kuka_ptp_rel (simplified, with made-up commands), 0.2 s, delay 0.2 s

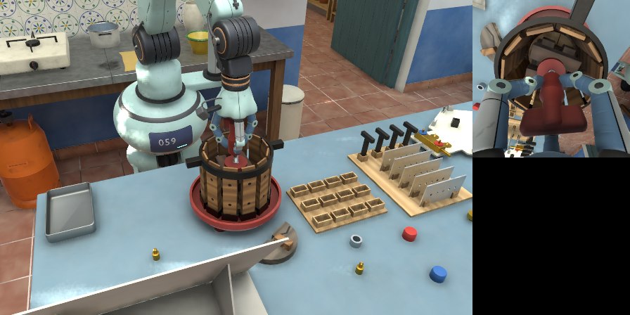R joints -10 15 104 -2 53 -158, 450 82 192, 1 0 -100, -98 19 -1, 23, tips 0 -20 143, 18 10 143, -16 10 143. Torso joints 280. Base. Camera 1129 -180 687, -75 29 -59, 36 93 1

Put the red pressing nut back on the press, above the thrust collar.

GRIP(8.5)
SET_index({index_x -1.6, index_y -0.1, index_z -0.9})
